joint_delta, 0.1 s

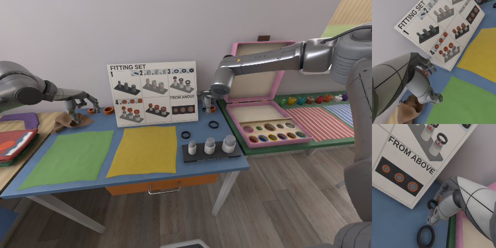R joints 99 59 -104 91 -107 48 -115, 705 -196 819, 1 0 -100, 100 0 1, 14, tips 16 30 122, 18 71 123, 7 48 69, -11 46 62. L joints 59 81 -51 113 83 -57 19, 652 341 883, 0 0 -100, -87 50 0, 67, tips 12 -10 134, 26 -93 136, 7 -93 135, -11 -44 71. Torso joints 544. Base. Head -8 42. Camera 138 -11 1249, 73 -10 -67, -14 -99 0

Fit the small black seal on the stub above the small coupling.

R525516503529519523499487t499504499i501496499m500500500r500500500 Lt499500500i500500500m500500500r500499499 B500500500 E501500
